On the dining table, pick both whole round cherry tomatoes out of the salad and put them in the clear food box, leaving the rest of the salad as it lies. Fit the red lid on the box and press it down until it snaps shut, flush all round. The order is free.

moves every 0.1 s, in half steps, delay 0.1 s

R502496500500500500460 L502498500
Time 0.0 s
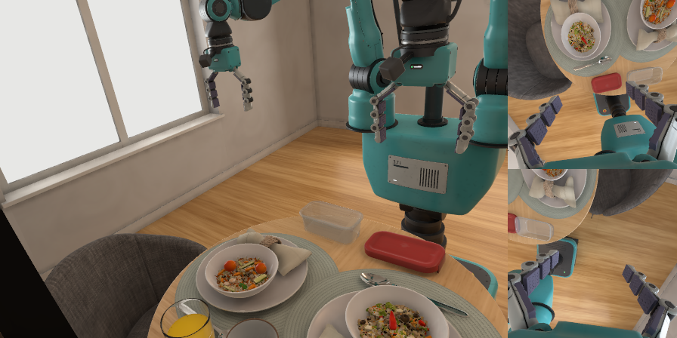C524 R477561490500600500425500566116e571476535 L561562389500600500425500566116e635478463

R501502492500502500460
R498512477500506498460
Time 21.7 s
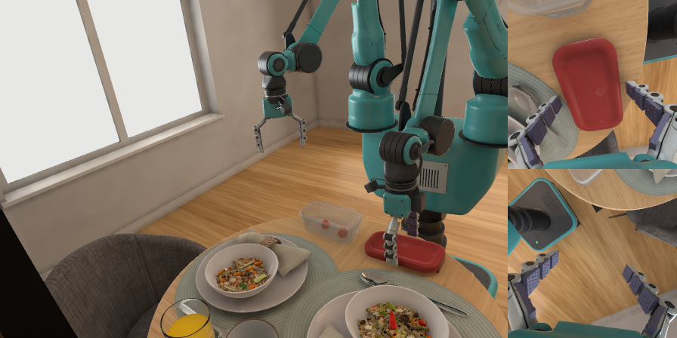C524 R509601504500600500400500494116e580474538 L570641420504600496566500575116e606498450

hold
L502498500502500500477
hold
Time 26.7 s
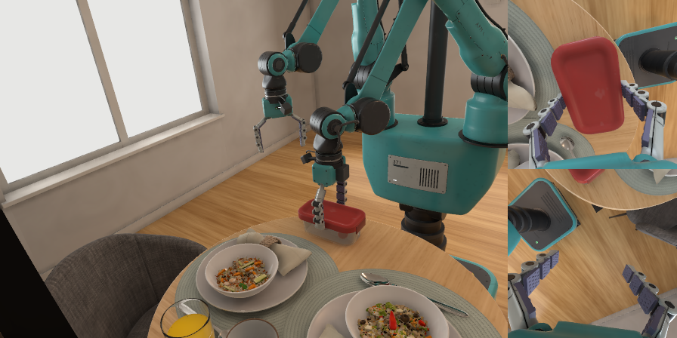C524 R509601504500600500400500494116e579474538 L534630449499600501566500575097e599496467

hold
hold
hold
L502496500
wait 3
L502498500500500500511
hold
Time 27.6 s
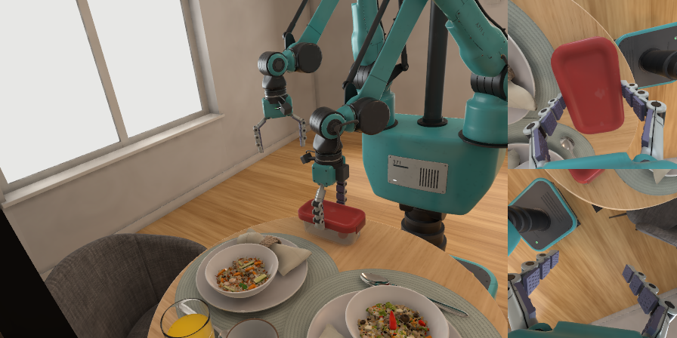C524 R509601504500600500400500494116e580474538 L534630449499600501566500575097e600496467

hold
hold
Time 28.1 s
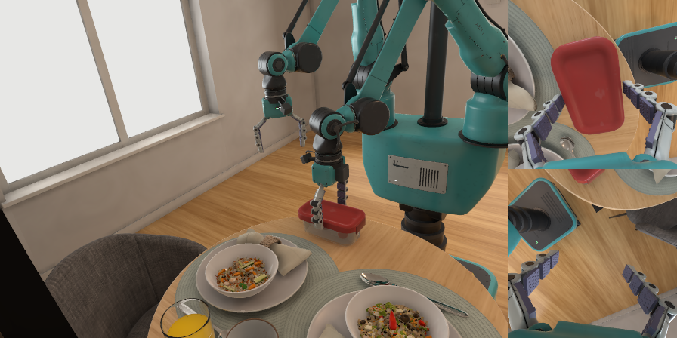C524 R509601504500600500400500494116e580474538 L534630449499600501566500575108e599496467

L502468500498500500500
L504458501496500497500
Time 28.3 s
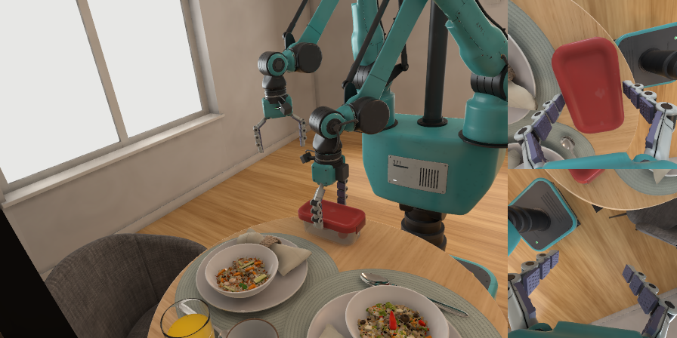C524 R509601504500600500400500494116e580474538 L533629449499600501566500575108e600495468

L504456501
L504466501
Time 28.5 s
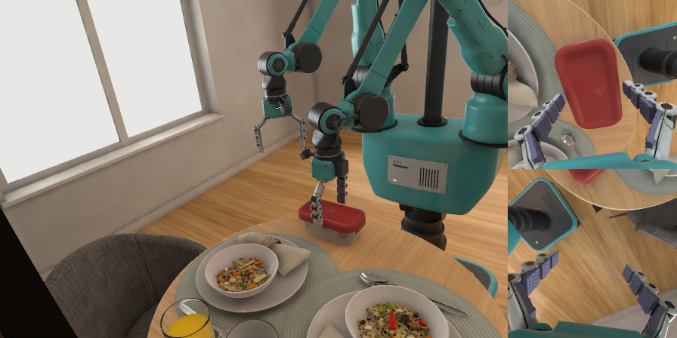C524 R509601504500600500400500494116e580474538 L533626449499600501566500575108e602494468

L502480498498500500500
L502490498
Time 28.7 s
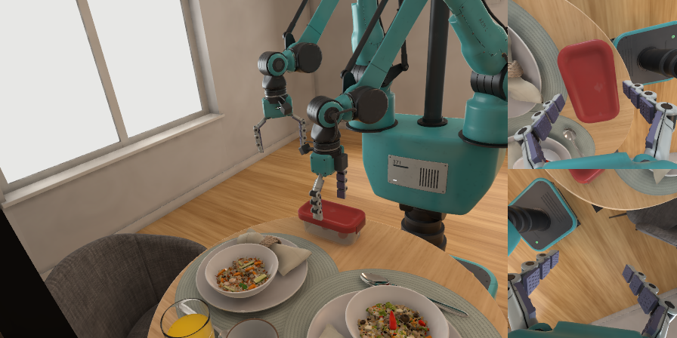C524 R509601504500600500400500494116e580474538 L534623449500600500566500575108e604492469

hold
L502496500500500500460
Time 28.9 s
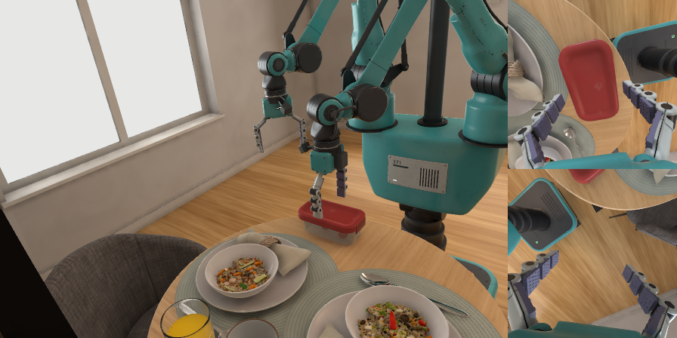C524 R509601504500600500400500494116e579474538 L534622449500600499566500575108e604492469

L502496500500500500460
L502496500500500500460
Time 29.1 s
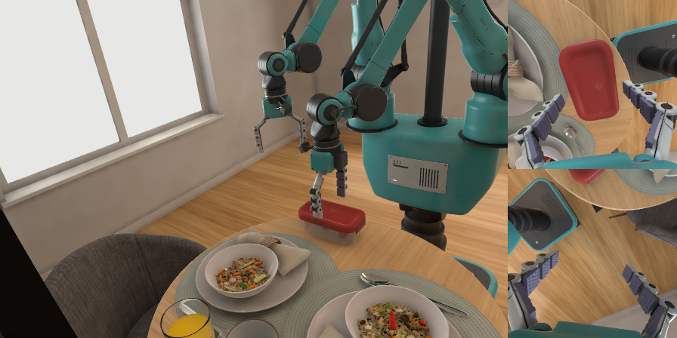C524 R509601504500600500400500494116e579474538 L534622449500600499566500575108e604492470

L502498500500500500460
L502498500500500500462
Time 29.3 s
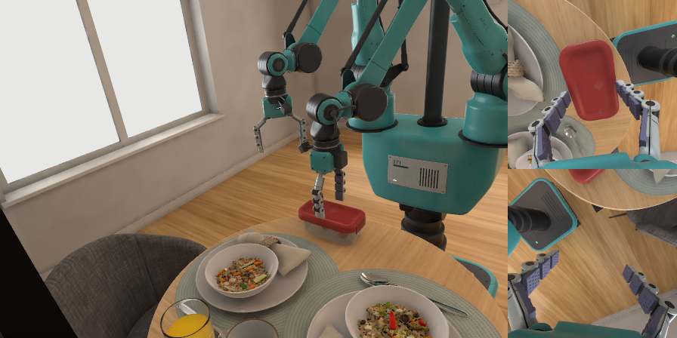C524 R509601504500600500400500494116e580474538 L534622449501600499566500575077e604492470

hold
hold
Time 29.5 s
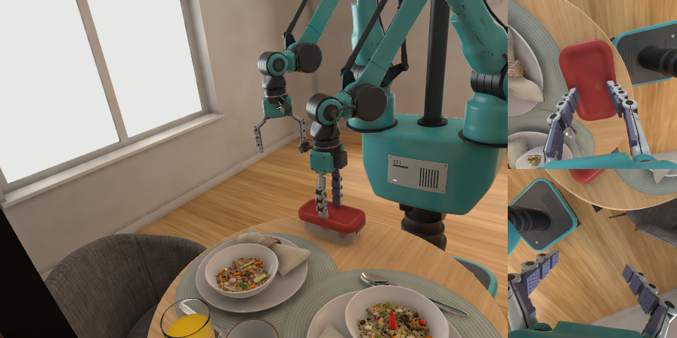C524 R509601504500600500400500494116e580474538 L534622449501600499566500575048e604492470

hold
hold
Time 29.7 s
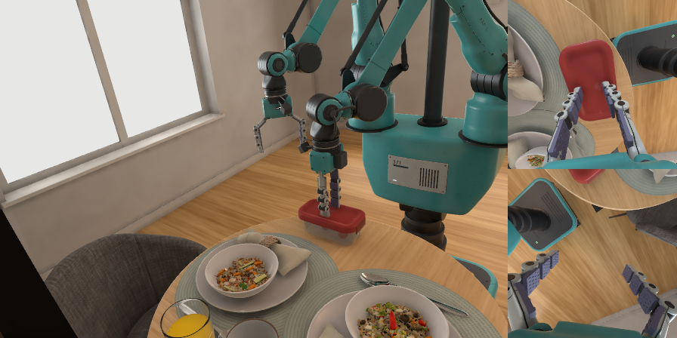C524 R509601504500600500400500494116e580474538 L533622449501600499566500575040e604492470

L504500499
L504508499
L502512500
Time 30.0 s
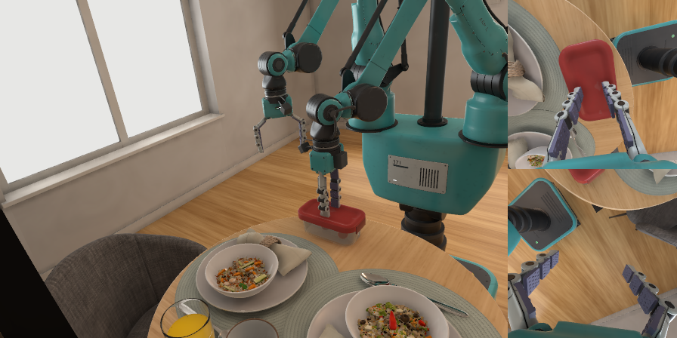C524 R509601504500600500400500494116e580474538 L534622449501600499566500575040e604492470

L502514500
L502512500
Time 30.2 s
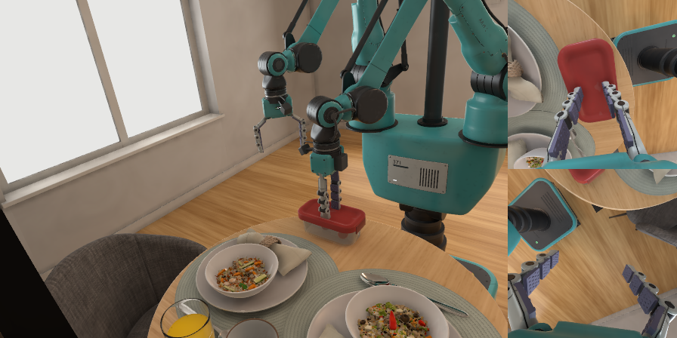C524 R509601504500600500400500494116e580474538 L534624449501600499566500575040e603492469

L502516500
L502520500
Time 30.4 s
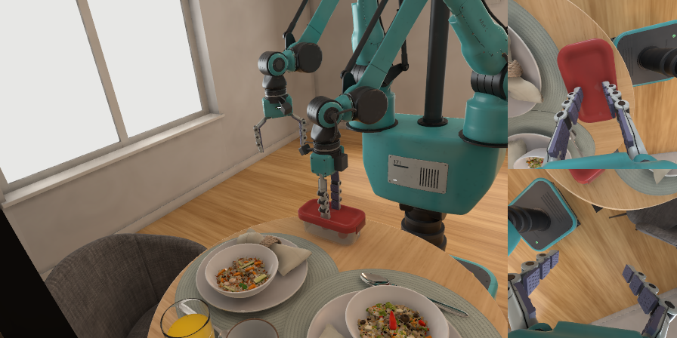C524 R509601504500600500400500494116e579474538 L534624449500600499566500575041e603493469

L502524500
L502524498
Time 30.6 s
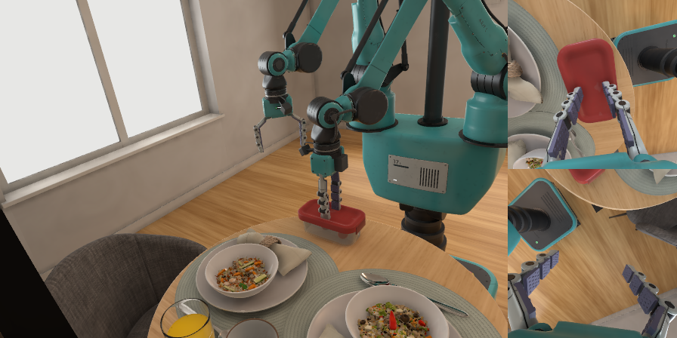C524 R509601504500600500400500494116e579474538 L534624449500600499566500575042e603493469

hold
hold
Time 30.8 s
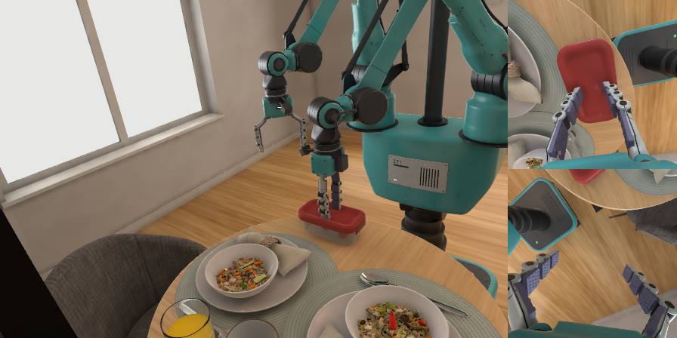C524 R509601505500600500400500494116e579474538 L534624449500600499566501575044e603493469

L500490498500500500504
L502456498
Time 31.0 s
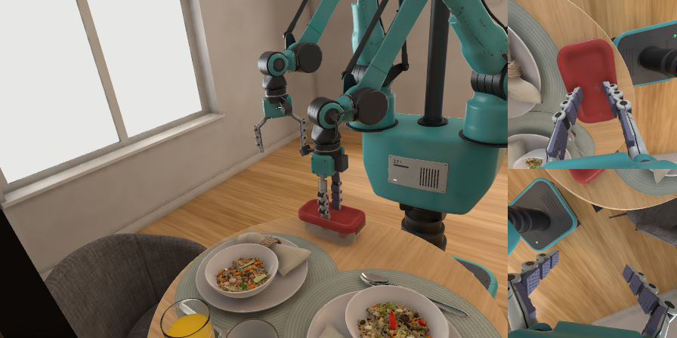C524 R509601505500600500400500494116e579474538 L534624449500600499566501575044e603493469

L509420498
L523392498500500500540
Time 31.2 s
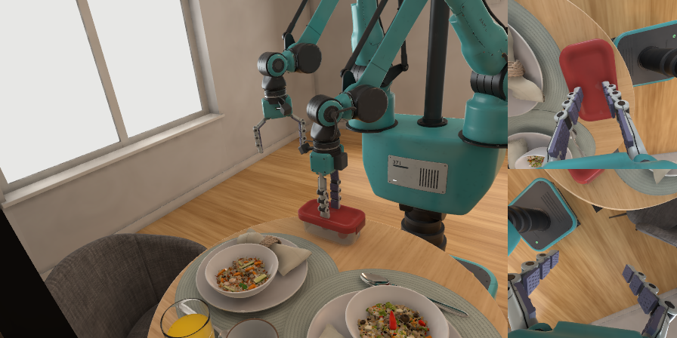C524 R508601504500600500400500494116e579474538 L533621449500600499566500575046e604492469

R506494503 L547388497500500500540
L569396492500500500540
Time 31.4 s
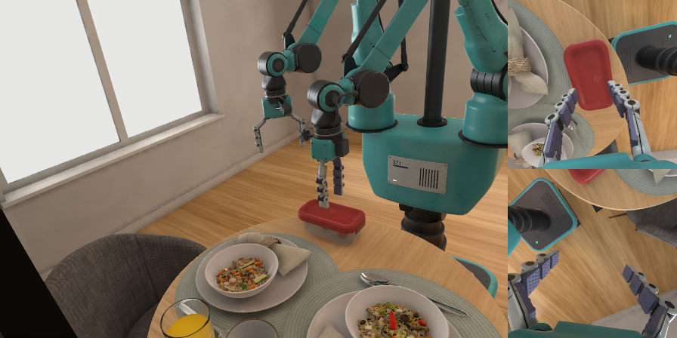C524 R509601504500600500400500494116e580474538 L535612449500600499566500575072e610488471

L581416489500500500533
L579438490
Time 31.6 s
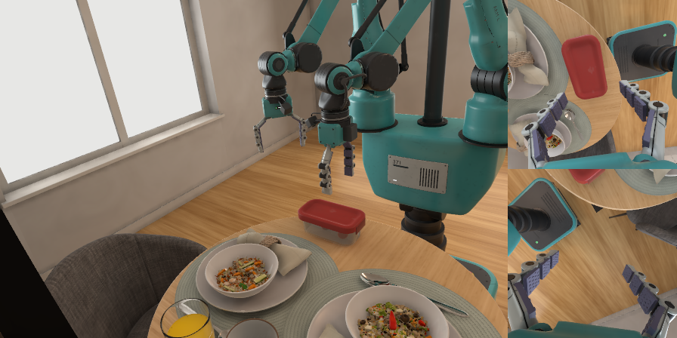C524 R509601504500600500400500494116e580474538 L541603448500600499566500575104e618483473

L563460491
L542474496
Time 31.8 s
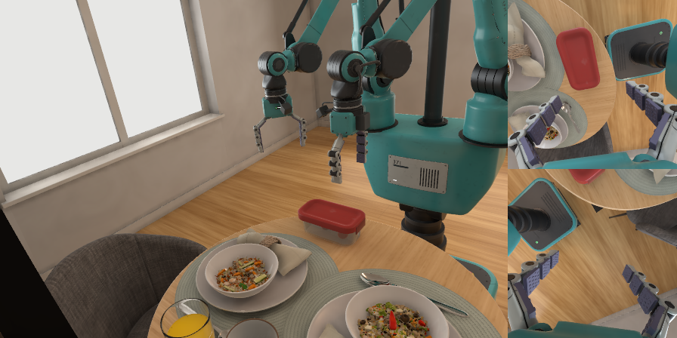C524 R509601504500600500400500494116e580474538 L548598447500600499566500575116e627479474

L523486496
hold
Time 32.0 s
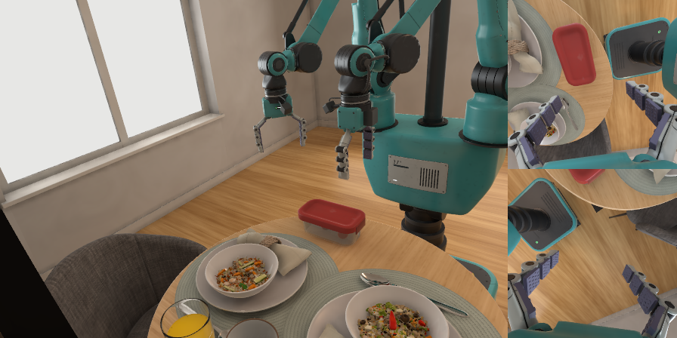C524 R509601504500600500400500494116e579474538 L551597447500600499566500575116e631477475

hold
hold
